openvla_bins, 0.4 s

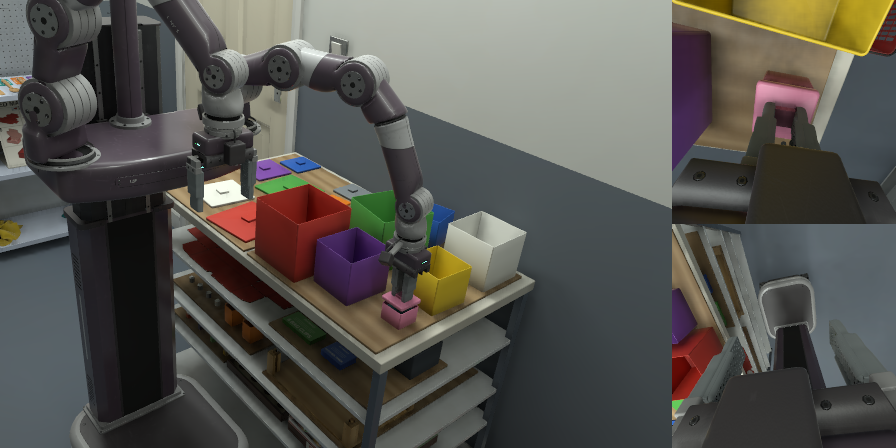R -203 -49 1095, -10 88 46, -74 25 -62, 94. L 149 154 1375, -6 87 49, 65 41 -64, 20. Base. Camera 1619, 9 -88 -46

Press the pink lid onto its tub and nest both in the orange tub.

128 128 128 128 128 128 255 127 137 132 128 128 128 0 128 128 128
